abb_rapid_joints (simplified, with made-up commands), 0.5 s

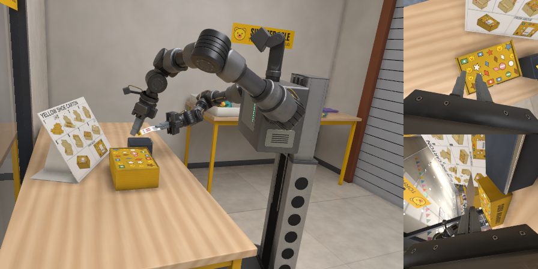R joints 59 61 -94 130 23 -24 -28, 528 -167 160, 75 65 -12, -13 -3 -99, 0. L joints 123 22 -118 99 -60 11 -28, 609 159 227, 33 -9 -94, -27 -96 0, 22. Torso joints 653. Base. Camera 510 1307 550, -13 -96 -27, -99 11 9
T_ROB_R: MoveAbsJ [58.6,61.1,-94.1,130.4,22.9,-24.0,-28.2], v10, fine, tool0;
T_ROB_R: g_MoveTo 0.2;
T_ROB_L: MoveAbsJ [123.3,21.8,-118.5,98.9,-60.0,10.6,-27.9], v10, fine, tool0;
T_ROB_L: g_MoveTo 22.5;
Set_torso [653.0];
Set_base [0.0,0.0,0.0];

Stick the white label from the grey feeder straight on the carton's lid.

T_ROB_R: MoveAbsJ [63.4,37.6,-93.3,121.8,16.8,-40.1,-23.1], v300, fine, tool0;
T_ROB_R: g_MoveTo 0.0;
T_ROB_L: MoveAbsJ [116.6,19.3,-120.7,94.6,-57.6,5.5,-25.8], v150, fine, tool0;
Set_base [0.1,0.0,0.0];
